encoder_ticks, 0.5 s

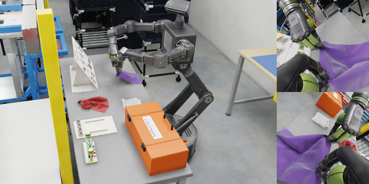R joints 79 36 -74 91 100 -68 -34, 495 -67 127, 1 0 -100, 10 100 0, 0, tips 17 48 121, 23 55 125, 6 54 124, -10 43 56, -22 42 51. L joints 100 39 -104 94 116 -49 -32, 494 77 131, 0 -1 -100, -22 98 -1, 0, tips 15 -45 123, 23 -56 125, 6 -55 124, -10 -43 56, -22 -42 51. Torso joints 417. Base. Camera 888 2026 1257, -23 -80 -55, -97 25 3
2942,2457,1211,3081,3189,1274,1660,0,17,48,121,23,55,125,6,54,124,-10,43,56,-22,42,51,3183,2497,868,3122,3372,1495,1679,0,15,-45,123,23,-56,125,6,-55,124,-10,-43,56,-22,-42,51,417,0,0,2048

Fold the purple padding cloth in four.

2940,2451,1210,3071,3188,1274,1655,0,17,60,115,21,45,121,6,46,120,-11,44,55,-21,41,51,3180,2494,869,3116,3373,1494,1676,0,18,-61,115,22,-47,121,6,-46,120,-10,-43,56,-21,-41,51,417,0,0,2048
